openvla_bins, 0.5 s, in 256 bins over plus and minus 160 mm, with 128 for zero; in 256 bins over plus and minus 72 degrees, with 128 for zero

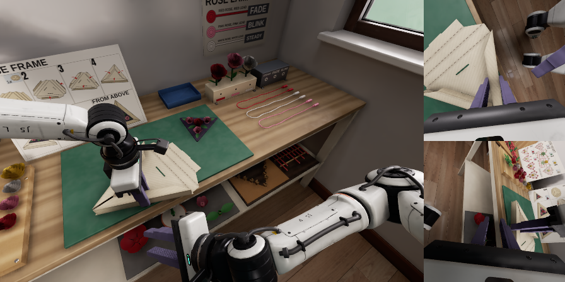R -136 232 432, -74 22 63, -21 -97 9, 32. L -185 152 519, 0 70 72, 24 69 -68, 28. Base. Head -6 46. Camera 1273, 0 -70 -72

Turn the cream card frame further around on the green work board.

128 128 128 128 128 128 63 107 128 128 128 158 159 49 128 128 128 128 128
